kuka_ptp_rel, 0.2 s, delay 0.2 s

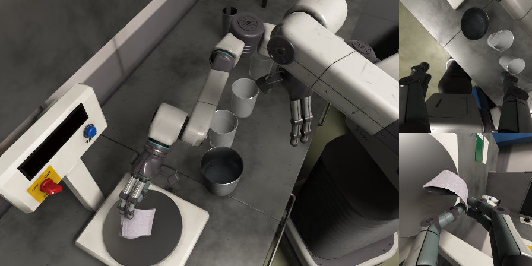R joints -60 146 79 87 83 -29 16, 866 -56 131, 63 57 -52, 34 39 85, 1, tips 0 -9 144, 12 10 146, -12 8 145. L joints 157 5 -104 66 -42 103 -29, 484 -78 322, 0 0 -100, 0 -100 0, 126, tips 0 75 145, 12 -74 147, -12 -74 147. Torso joints 116. Camera 798 260 854, -19 -54 -82, -94 34 0

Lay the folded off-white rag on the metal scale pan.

R: PTP_REL {A1 1.01, A2 0.00, A3 -2.74, A4 2.81, A5 -4.53, A6 2.42, A7 7.25}
R: GRIP(0.0)
L: PTP_REL {A1 0.06, A2 -0.04, A3 0.02, A4 -0.09, A5 0.01, A6 0.07, A7 -0.01}
